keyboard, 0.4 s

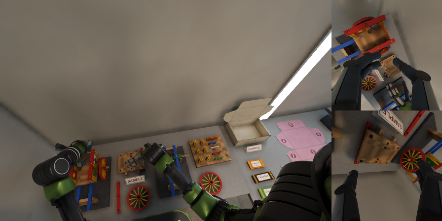R -153 831 331, -65 76 7, -56 -41 -72, 126, tips 0 -75 146, 12 74 146, -12 74 147. L -364 672 278, -19 94 29, 34 -22 91, 26, tips 0 22 145, 12 -20 146, -12 -21 146. Base. Head -10 51. Camera 1793, 0 78 62, 100 0 0

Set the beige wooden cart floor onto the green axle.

R> a31 f28 w6 i8 q26 l19 L> x1
